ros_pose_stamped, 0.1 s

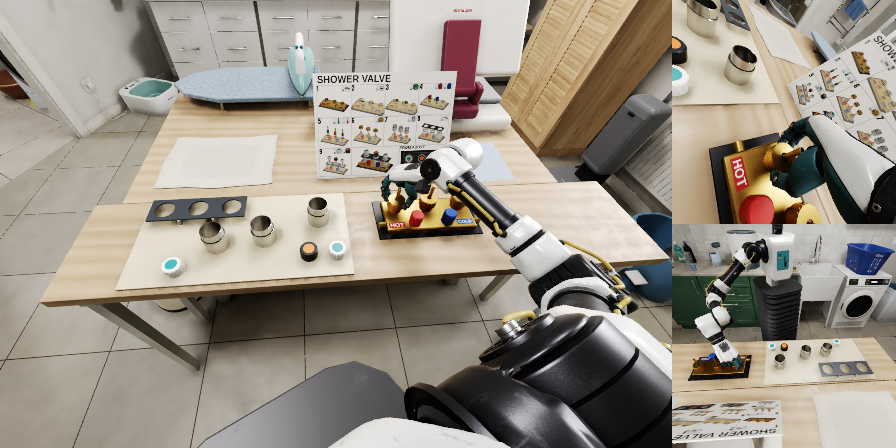R 471 -461 60, 0 0 -100, 95 33 0, 37, tips 15 22 124, 24 74 125, 6 74 125, -10 41 58, -21 40 53. Base. Camera 80 -44 630, 54 -32 -78, -48 -88 2
pose: {position: {x: 0.4712, y: -0.4612, z: 0.0598}, orientation: {x: 0.580, y: 0.814, z: 0.001, w: 0.000}}
gripper: {position: 0.0375}
thumb: {thumb_x: 0.0148, thumb_y: 0.0215, thumb_z: 0.1241}
index: {index_x: 0.0237, index_y: 0.0739, index_z: 0.1250}
middle: {middle_x: 0.0057, middle_y: 0.0741, middle_z: 0.1251}
ring: {ring_x: -0.0095, ring_y: 0.0405, ring_z: 0.0579}
little: {little_x: -0.0213, little_y: 0.0401, little_z: 0.0526}
base: {forward: 0.0000, left: 0.0000, turn_left: 0.000}

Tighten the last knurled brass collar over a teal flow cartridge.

pose: {position: {x: 0.4711, y: -0.4611, z: 0.0601}, orientation: {x: 0.734, y: 0.679, z: 0.001, w: 0.000}}
gripper: {position: 0.0230}
thumb: {thumb_x: 0.0183, thumb_y: 0.0547, thumb_z: 0.1128}
index: {index_x: 0.0216, index_y: 0.0566, index_z: 0.1209}
middle: {middle_x: 0.0055, middle_y: 0.0568, middle_z: 0.1195}
ring: {ring_x: -0.0105, ring_y: 0.0415, ring_z: 0.0569}
little: {little_x: -0.0210, little_y: 0.0403, little_z: 0.0524}
base: {forward: 0.0000, left: -0.0001, turn_left: -0.001}
